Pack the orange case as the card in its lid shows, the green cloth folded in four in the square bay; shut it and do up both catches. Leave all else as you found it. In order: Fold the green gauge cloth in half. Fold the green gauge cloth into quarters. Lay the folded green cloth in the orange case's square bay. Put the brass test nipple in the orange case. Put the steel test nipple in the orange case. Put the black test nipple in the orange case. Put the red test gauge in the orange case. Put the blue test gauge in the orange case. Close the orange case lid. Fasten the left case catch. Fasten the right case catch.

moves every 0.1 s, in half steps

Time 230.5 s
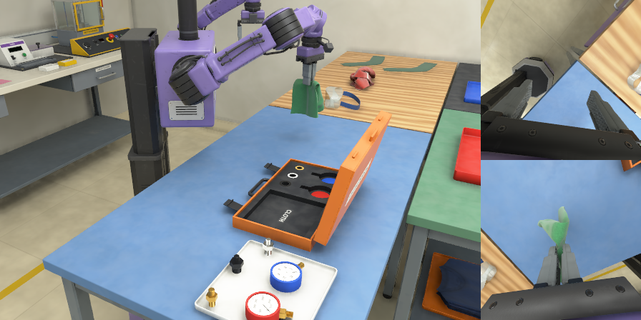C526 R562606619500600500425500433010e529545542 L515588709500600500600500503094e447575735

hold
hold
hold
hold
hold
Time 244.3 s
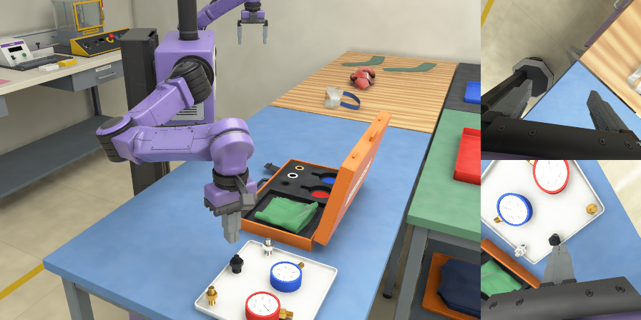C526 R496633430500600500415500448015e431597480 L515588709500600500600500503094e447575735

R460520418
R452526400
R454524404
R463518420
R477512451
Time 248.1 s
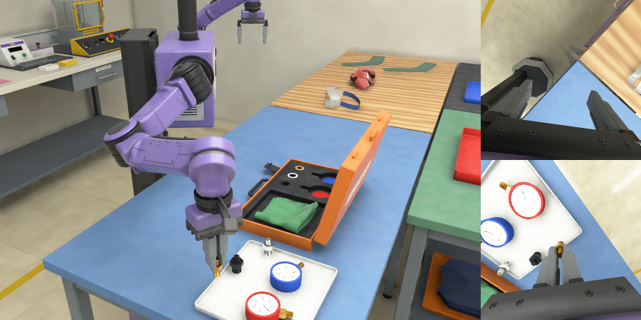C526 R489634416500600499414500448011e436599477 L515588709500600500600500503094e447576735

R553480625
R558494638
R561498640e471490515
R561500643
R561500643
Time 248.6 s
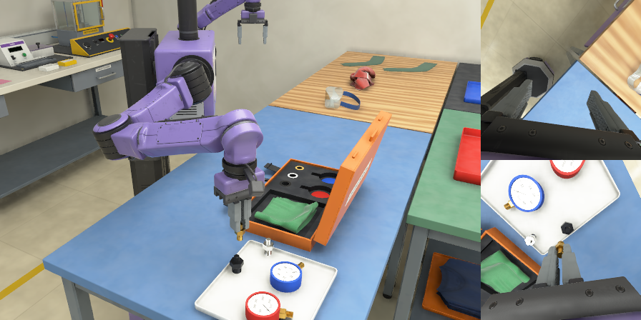C526 R501632443500600499414499448011e429596481 L515588709500600500600500503094e447575735

R561502643
R561502643
R559502642
R559500642
R561500643e542480473
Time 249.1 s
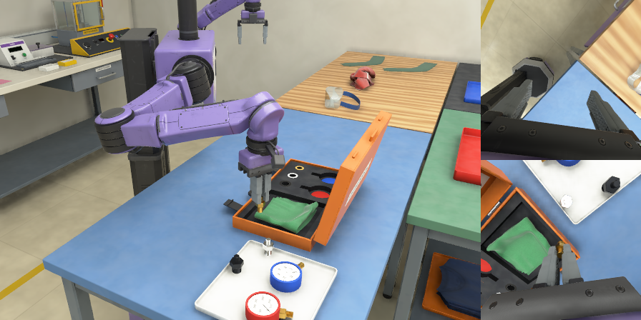C526 R514632470500600499414499448011e431591479 L515588709500600500600500503094e447575735

R561500643e562482469
R561502643
R561500643
R559500642
R559500642
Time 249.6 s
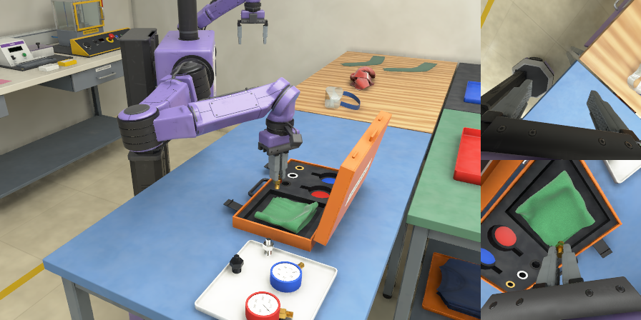C526 R526632498499600499414499448011e445587472 L515588709500600500600500503094e447575735

R559500642
R561500643501500498500
R561500643
R561500643
R561502640
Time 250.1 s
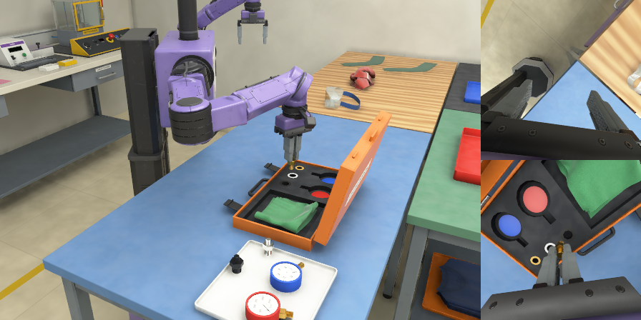C526 R539633526500600499415499448011e474582469 L515588709500600500600500503094e447575735

R557512632
R551524618
R536540587
R521546552e556512525
R509538524
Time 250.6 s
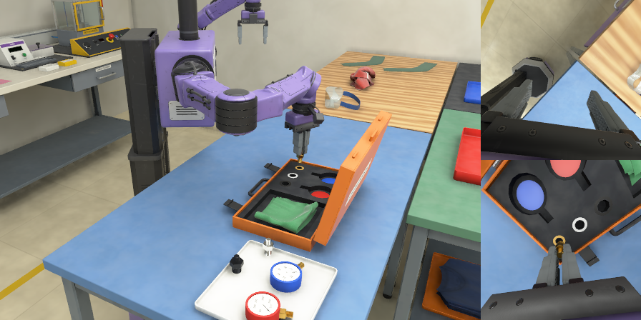C526 R547639545500600500415499448011e498579476 L515588709500600500600500503094e447575735

hold
hold
hold
hold
hold
R502504501
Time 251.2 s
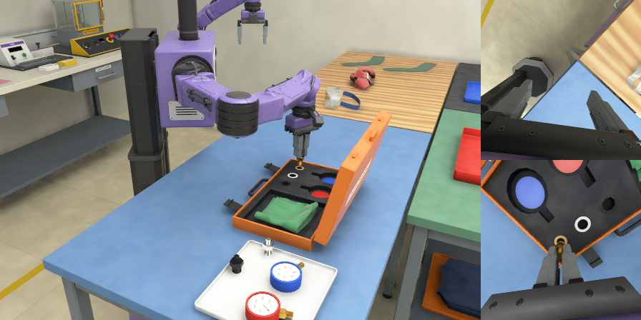C526 R547640545500600500414500448011e499581476 L515588709500600500600500503094e447575735

R502510501
R502514501
R502514501
R500514500
R500516500
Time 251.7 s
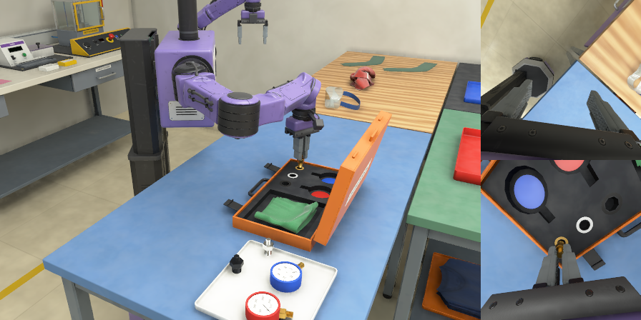C526 R547643546500600500414500448011e500581477 L515588709500600500600500503094e447575735

R500516500
R500516500
R500496500
hold
hold
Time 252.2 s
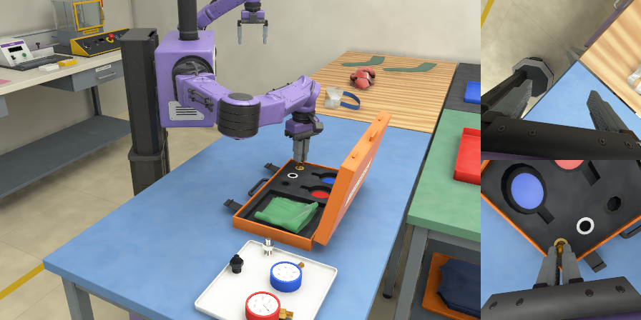C526 R547644546500600500414500448011e500582477 L515588709500600500600500503094e447575735

hold
hold
hold
R501488498
R501478498
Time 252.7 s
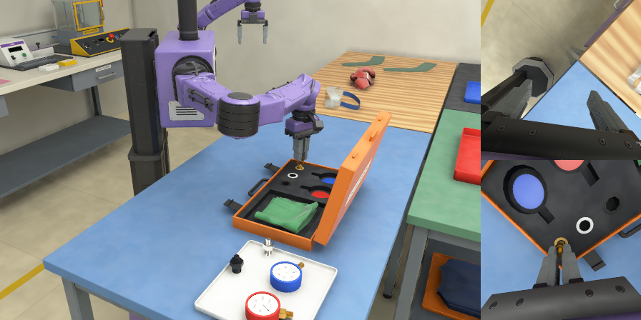C526 R547643545500600500414500448011e500581477 L515588709500600500600500503094e447575735

R500478500
hold
hold
R500498500
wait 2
R500502500
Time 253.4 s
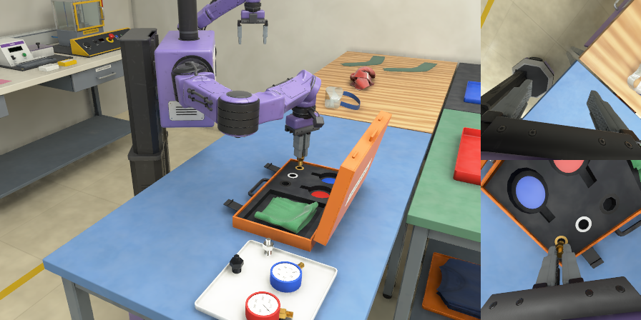C526 R547641545500600500414500448011e500581476 L515588709500600500600500503094e447575735

R501506498
R500510497
R500514497
R498514499
R500514500
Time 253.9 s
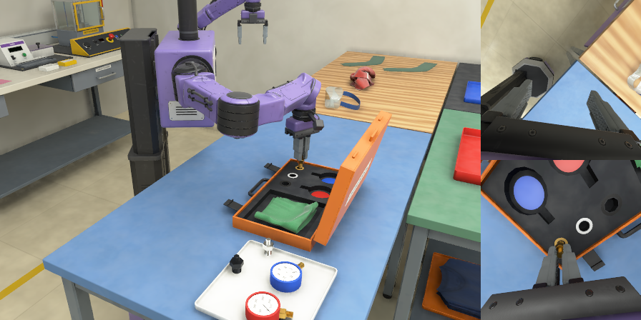C526 R547643545500600500414500448011e500581476 L515588709500600500600500503094e447575735

R500514500
R500516500
R500500500
hold
hold
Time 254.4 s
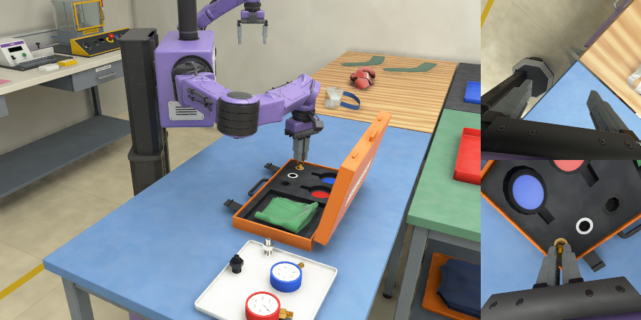C526 R547643545500600500414500448011e500581476 L515588709500600500600500503094e447576735

hold
hold
hold
hold
hold
R500502500
hold
R500504500
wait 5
R499504502
R502504501
R503502500
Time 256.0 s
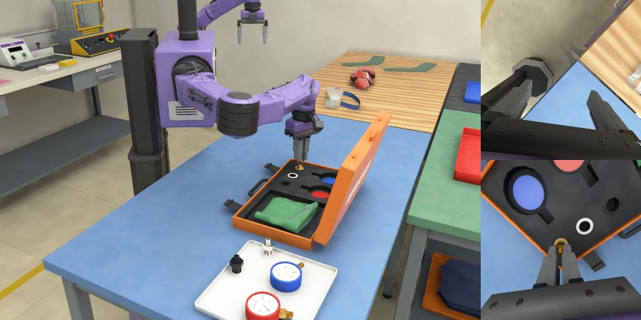C526 R547643545500600500414500448011e500581477 L514588709500600500600500503094e447575735

R501502498
R500504497
hold
hold
R497502497
R496504499
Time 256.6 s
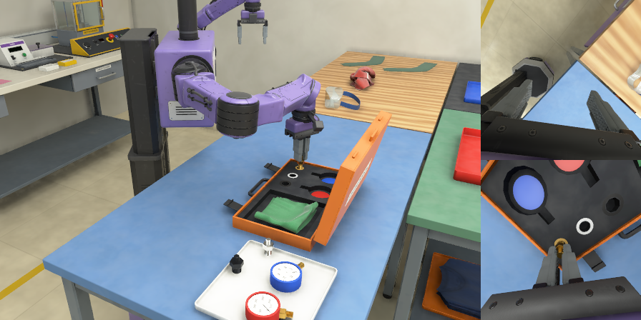C526 R547643545500600500415501448011e499581476 L514588709500600500600500503094e447575735

R497504500499500502500
hold
R497504503
R499502504
hold
